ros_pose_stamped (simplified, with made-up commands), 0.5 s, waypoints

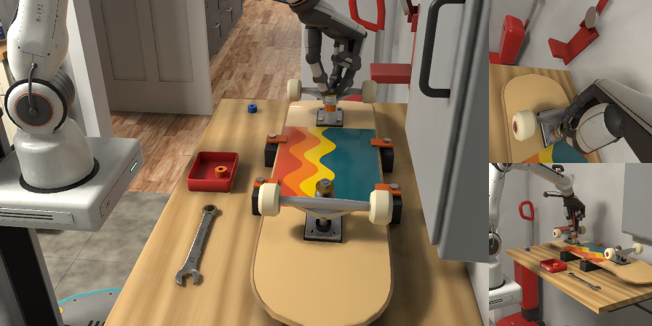R 642 191 142, 4 -18 -98, 76 64 -8, 7, tips 22 52 176, 33 80 177, 8 82 178, -14 61 80, -31 60 73. Base. Camera 647 -902 573, -16 85 -50, 99 16 -4
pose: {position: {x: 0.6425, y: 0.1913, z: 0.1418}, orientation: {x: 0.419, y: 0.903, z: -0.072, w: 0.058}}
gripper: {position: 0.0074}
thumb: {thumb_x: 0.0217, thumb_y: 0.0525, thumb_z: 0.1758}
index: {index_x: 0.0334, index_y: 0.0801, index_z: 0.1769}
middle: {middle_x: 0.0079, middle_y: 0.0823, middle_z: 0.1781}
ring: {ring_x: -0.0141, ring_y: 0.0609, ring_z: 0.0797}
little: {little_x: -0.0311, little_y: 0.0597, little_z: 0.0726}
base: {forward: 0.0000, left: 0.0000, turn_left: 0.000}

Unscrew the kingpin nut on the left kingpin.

pose: {position: {x: 0.6441, y: 0.1912, z: 0.1426}, orientation: {x: 0.322, y: 0.943, z: -0.073, w: 0.040}}
gripper: {position: 0.0000}
thumb: {thumb_x: 0.0209, thumb_y: 0.0720, thumb_z: 0.1688}
index: {index_x: 0.0314, index_y: 0.0716, index_z: 0.1740}
middle: {middle_x: 0.0078, middle_y: 0.0704, middle_z: 0.1720}
ring: {ring_x: -0.0142, ring_y: 0.0609, ring_z: 0.0794}
little: {little_x: -0.0301, little_y: 0.0591, little_z: 0.0731}
